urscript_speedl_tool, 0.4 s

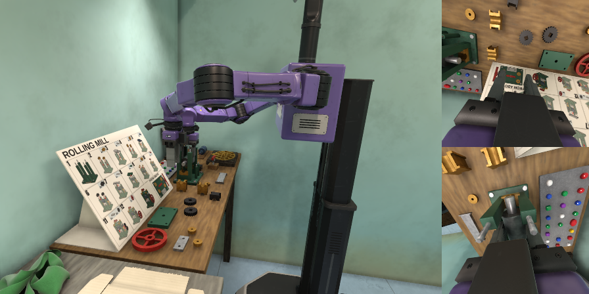R -139 354 1108, 0 100 -1, -99 1 16, 43. L -165 300 903, 0 100 0, -16 0 -99, 41. Base. Camera 452, 1 25 97, 100 -4 0

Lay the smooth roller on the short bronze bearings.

speedl(in_tool([0.001, -0.001, -0.002, 0.00, 0.00, 0.00]), a=5) # right
rq_move(177) # right
speedl(in_tool([0.000, 0.000, 0.000, 0.00, 0.00, 0.00]), a=5) # left
rq_move(144) # left
set_base([0.000, 0.000, 0.000])
